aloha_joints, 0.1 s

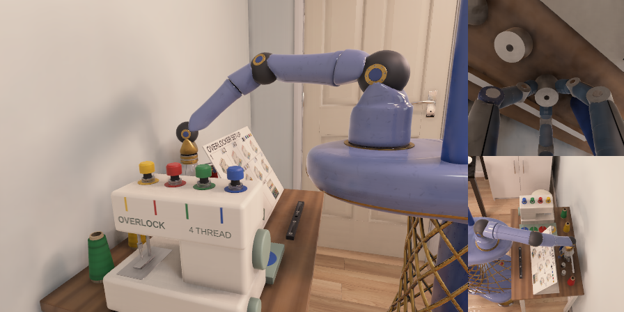R joints 24 78 35 67 -49 49 -74, 629 -51 28, 0 0 -100, -8 100 0, 27, tips 0 -21 146, 19 11 146, -18 10 146. Torso joints 593. Base. Camera 161 794 414, 33 -92 -23, -94 -33 -4
[0.416, 1.367, 0.614, 1.163, -0.847, 0.857, -1.292, 0.19, 0.000, -0.021, 0.146, 0.019, 0.011, 0.146, -0.018, 0.010, 0.146, 0.593, 0.000, 0.000, 0.000]

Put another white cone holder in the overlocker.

[0.416, 1.367, 0.614, 1.163, -0.847, 0.857, -1.292, 0.08, 0.000, -0.011, 0.142, 0.006, 0.003, 0.140, -0.005, 0.003, 0.140, 0.593, 0.000, 0.000, 0.000]
